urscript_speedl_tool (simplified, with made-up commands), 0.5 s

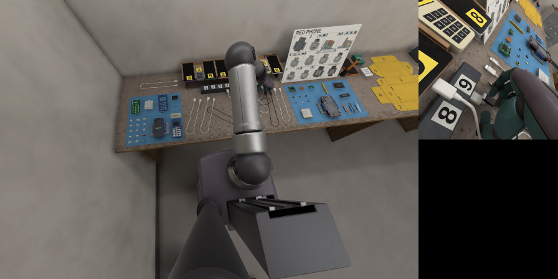R 367 769 658, 0 100 0, 99 0 14, 16, tips 17 25 106, 17 68 108, 6 44 74, -9 40 65, -21 39 59. Base. Camera 793, 0 93 36, 100 0 0

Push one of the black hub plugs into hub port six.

speedl(in_tool([-0.054, 0.040, 0.007, 0.00, 0.00, -0.37]), a=5)
rq_move(213)
set_thumb([0.000, 0.000, 0.000])
set_index([0.000, 0.000, 0.000])
set_middle([0.000, 0.000, 0.000])
set_ring([0.000, 0.000, 0.000])
set_little([0.000, 0.000, 0.000])
set_base([-0.001, 0.000, -0.001])
